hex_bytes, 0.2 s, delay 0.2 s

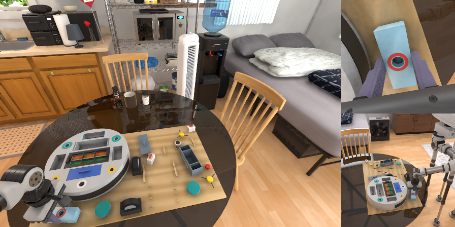R -383 610 224, 0 100 0, 0 0 -100, 39. Base. Camera 655, 0 61 79, 100 0 0

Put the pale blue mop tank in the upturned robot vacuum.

8007F1732800800800BC2800800800
